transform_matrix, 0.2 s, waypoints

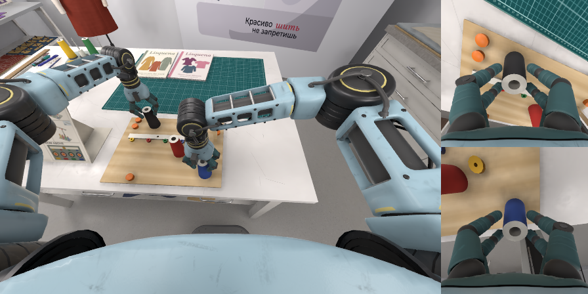R 353 63 96, 0 0 -100, -20 -98 0, 37, tips 19 -27 131, 19 27 131, -19 27 131, -19 -27 131. L 604 322 95, 0 0 -100, 34 -94 0, 38, tips 19 27 131, 19 -27 131, -19 -27 131, -19 27 131. Base. Head 0 57. Camera 124 2 558, 54 0 -84, 0 -100 0
right matrix: 0.979 -0.205 0.002 0.353 -0.205 -0.979 0.000 0.063 0.002 0.000 -1.000 0.096; gripper: 0.037; thumb: 0.019 -0.027 0.131; index: 0.019 0.027 0.131; middle: -0.019 0.027 0.131; ring: -0.019 -0.027 0.131
left matrix: 0.940 0.342 0.001 0.604 0.342 -0.940 0.002 0.322 0.002 -0.002 -1.000 0.095; gripper: 0.038; thumb: 0.019 0.027 0.131; index: 0.019 -0.027 0.131; middle: -0.019 -0.027 0.131; ring: -0.019 0.027 0.131
base: 0.000 0.000 0.000
head: 0.001 1.000

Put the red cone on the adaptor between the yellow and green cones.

right matrix: 0.981 -0.196 0.003 0.353 -0.196 -0.981 0.001 0.063 0.003 -0.002 -1.000 0.096; gripper: 0.005; thumb: 0.019 -0.015 0.131; index: 0.019 0.017 0.131; middle: -0.019 0.013 0.131; ring: -0.019 -0.013 0.131
left matrix: 0.940 0.342 0.001 0.604 0.342 -0.940 0.002 0.322 0.001 -0.001 -1.000 0.096; gripper: 0.020; thumb: 0.019 0.020 0.130; index: 0.019 -0.021 0.130; middle: -0.019 -0.020 0.130; ring: -0.019 0.021 0.130
head: 0.004 0.999
